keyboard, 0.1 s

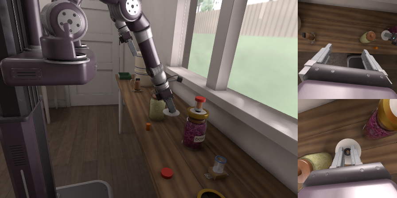R 138 344 793, 46 88 10, 18 1 -98, 23. L -80 118 1087, 46 89 6, 14 0 -99, 94. Base. Camera 1219, 2 35 93, 100 -7 0

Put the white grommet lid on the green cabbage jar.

R> a3 r20 w6 q2 x23
